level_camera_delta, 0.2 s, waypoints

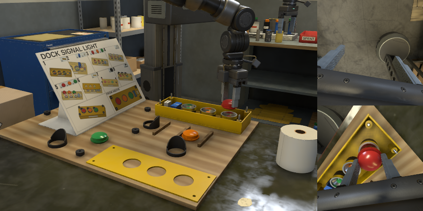R 249 355 1007, 0 100 0, 41 0 -91, 48. L 654 176 1601, 0 100 0, -75 0 -66, 110. Base. Camera 458, 0 34 94, 100 0 0

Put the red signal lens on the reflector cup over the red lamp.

R502500504500500500495 L499499500500500500500 B500500500
